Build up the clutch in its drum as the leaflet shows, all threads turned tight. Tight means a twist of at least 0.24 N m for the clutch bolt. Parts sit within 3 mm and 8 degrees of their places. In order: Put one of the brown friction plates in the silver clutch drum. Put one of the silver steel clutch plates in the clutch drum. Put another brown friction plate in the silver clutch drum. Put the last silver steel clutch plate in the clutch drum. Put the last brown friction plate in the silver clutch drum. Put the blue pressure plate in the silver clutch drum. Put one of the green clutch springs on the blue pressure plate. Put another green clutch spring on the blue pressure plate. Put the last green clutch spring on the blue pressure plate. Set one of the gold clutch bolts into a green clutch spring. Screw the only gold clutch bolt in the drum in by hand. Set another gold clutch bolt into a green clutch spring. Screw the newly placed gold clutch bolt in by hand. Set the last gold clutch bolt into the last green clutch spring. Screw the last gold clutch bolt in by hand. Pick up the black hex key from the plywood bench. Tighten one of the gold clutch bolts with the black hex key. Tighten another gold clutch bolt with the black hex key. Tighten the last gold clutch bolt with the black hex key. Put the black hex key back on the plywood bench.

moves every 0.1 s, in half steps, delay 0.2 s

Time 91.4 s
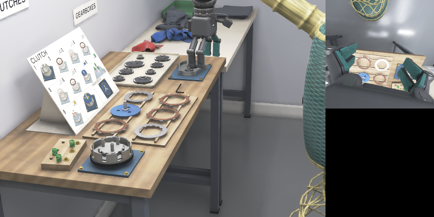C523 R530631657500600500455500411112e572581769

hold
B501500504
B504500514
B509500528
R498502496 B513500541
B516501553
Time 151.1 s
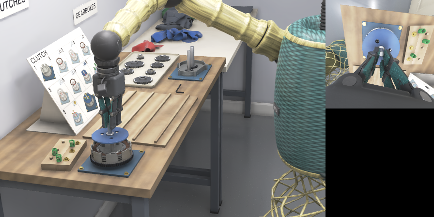C523 R458663619500600500411500545012e503589730

hold
R502500501
hold
hold
R500498500
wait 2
R500502500
R499504502498500499500
R499508502
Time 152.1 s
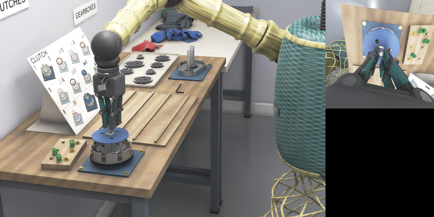C523 R458663619500600500411500545012e503589730

R499512502500500497500
R500514500500500497500
R500516500
R500516500
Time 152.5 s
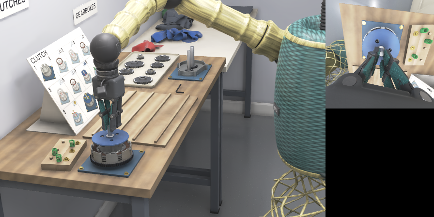C523 R458665620502600499411502545012e502590731

R500518500
R500518500
R500516500
R500510500
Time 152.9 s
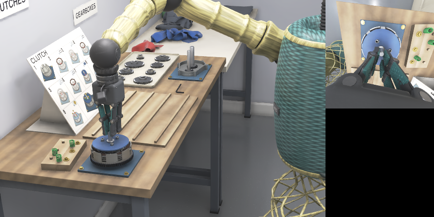C523 R458669620502600499411502545012e501592731

R500506500
hold
hold
hold
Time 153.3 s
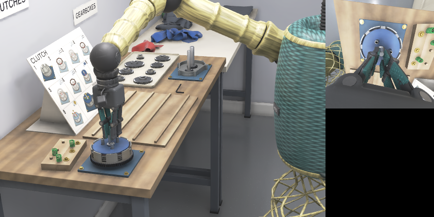C523 R458672620502600499411502545012e501593731

R500500500500500500512
hold
hold
hold
hold
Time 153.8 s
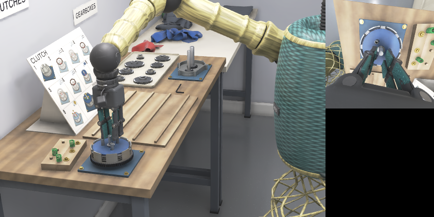C523 R457672620502600499411503545024e501593731

hold
R501492498
R501484498
R503476500
R499474502500500500503
R488478509500498500500
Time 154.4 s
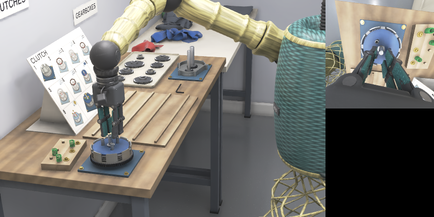C523 R458669620502600499411502545024e501593731

R474484518500496500500
R448492534502492501500
R423502550502488501500
R412524559502486501500
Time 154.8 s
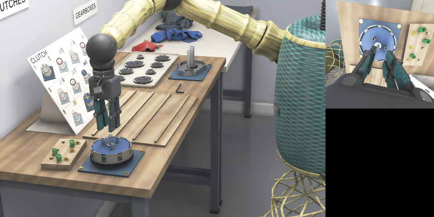C523 R454665622502600499410502543027e502592732

R412544559500486503500
R422550552500486503500
R435544544500488503500
R455534531500492503500
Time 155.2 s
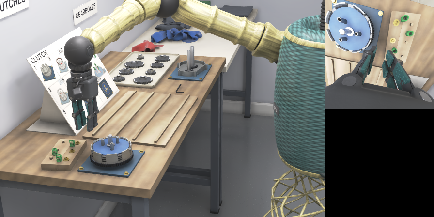C523 R434671635501600500406501533027e498599736

R474522515500494503500
R489510504
hold
hold
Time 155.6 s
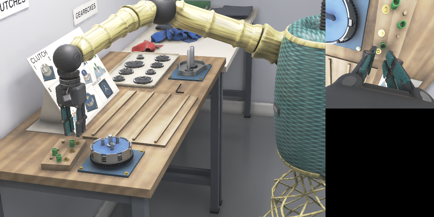C523 R425678640500600500404500528027e496605738

hold
hold
R501500498
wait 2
R498500489
R495502476
R492506464
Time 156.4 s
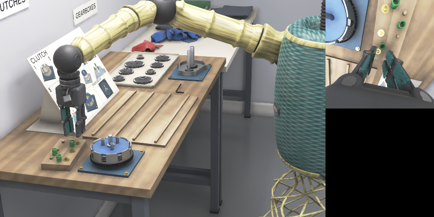C523 R426678640500600500404500528027e496606738

R488510456
R488514462
R493520475
R497518490
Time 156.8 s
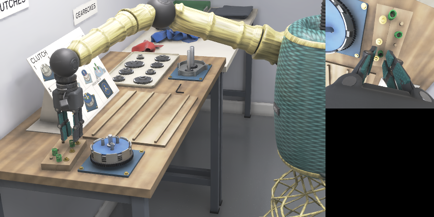C523 R424679633500600500404500528027e495608730

R498512499500500500500
R500504500
hold
R501500498500500500473
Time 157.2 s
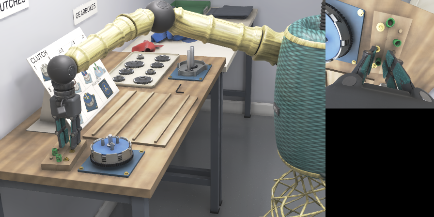C523 R423683630500600500404500528027e494610726

hold
hold
hold
hold
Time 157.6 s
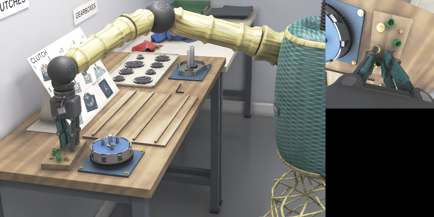C523 R423683630500600500404500528019e494610726

hold
R500488500
R500476500
R500466500
R504464498
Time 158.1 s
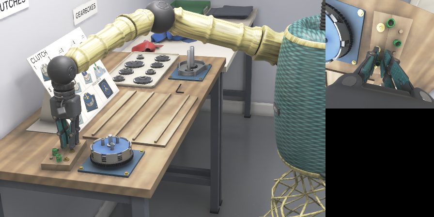C523 R423683630500600500404500528015e494610726

R510466493
R523468482
R549456464
R574444447
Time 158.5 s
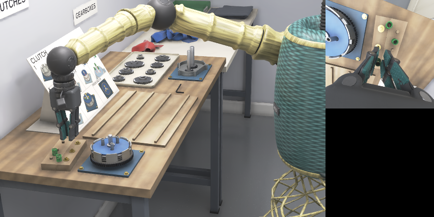C523 R424675629500600500404500528015e495607726

R589442436
R595454431
R591480433
R580504442
